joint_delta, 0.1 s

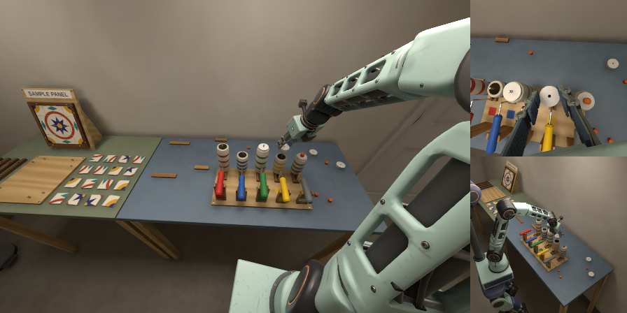R joints 28 13 29 114 11 32 -39, 547 44 229, 38 21 -90, 50 -87 1, 41. Torso joints 397. Base. Camera -1 152 675, 68 14 -72, 21 -98 0

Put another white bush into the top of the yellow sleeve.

R498508499506498487499491 B500500500
